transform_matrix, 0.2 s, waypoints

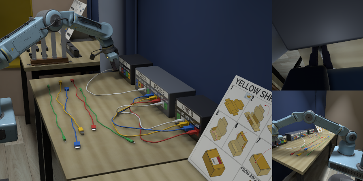R 711 328 50, 26 -1 -97, 0 -100 1, 10. Base. Camera 125 -1620 608, 32 89 -32, 94 -34 0
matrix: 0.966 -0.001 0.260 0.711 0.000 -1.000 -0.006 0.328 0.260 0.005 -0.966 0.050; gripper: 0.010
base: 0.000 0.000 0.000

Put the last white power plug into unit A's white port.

matrix: 0.965 0.009 0.263 0.727 0.010 -1.000 -0.001 0.328 0.263 0.004 -0.965 0.051; gripper: 0.000
base: 0.000 -0.001 0.000
